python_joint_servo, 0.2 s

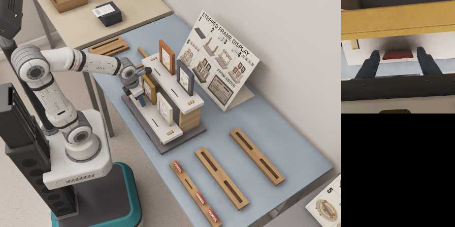R joints -18 -13 141 -1 41 2, 353 92 95, 19 5 -98, 28 -96 0, 66. Torso joints 381. Base. Camera 234 -872 1252, 16 58 -80, 96 -27 0
arm.servo_j([-0.308, -0.227, 2.454, -0.010, 0.714, 0.027])
arm.gripper.move(0.066)
torso.move(0.381)
base.move(0.000, 0.000, 0.000)

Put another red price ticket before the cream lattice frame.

arm.servo_j([-0.296, -0.272, 2.426, -0.005, 0.787, 0.012])
